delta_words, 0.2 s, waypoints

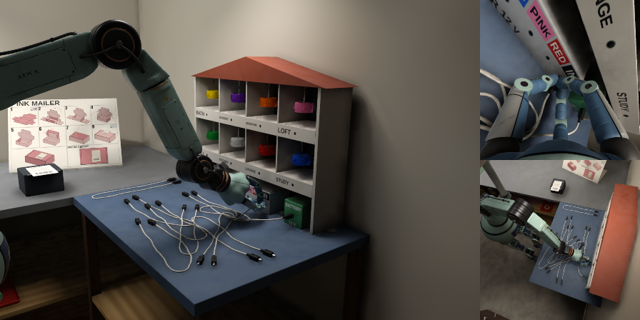R 62 410 1153, 69 52 51, 73 -42 -54, 1, tips 0 -12 146, 1 0 142, -10 8 146. Base. Camera 454, 0 24 97, 100 -1 0

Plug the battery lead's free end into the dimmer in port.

R right 1 away 1 tipaway 0 close 1t500501500i499500500m500500501
